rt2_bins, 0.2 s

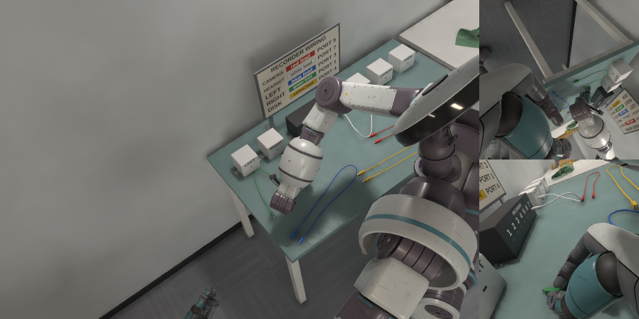R 596 -210 14, 63 -48 -62, -61 -79 0, 0, tips 25 45 152, 25 71 153, 9 55 81. L 538 433 215, -4 -91 41, -3 41 91, 11, tips 21 -36 153, 23 -80 155, 9 -54 93. Base. Camera -31 666 1560, 45 -43 -79, -83 -52 -19

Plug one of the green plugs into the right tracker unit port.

0 128 128 132 128 128 128 255 128 128 128 128 128 128 128 129 128 128 128 128 128 128 128 232 128 128 128 128 128 128 128 128 128 128 128 128
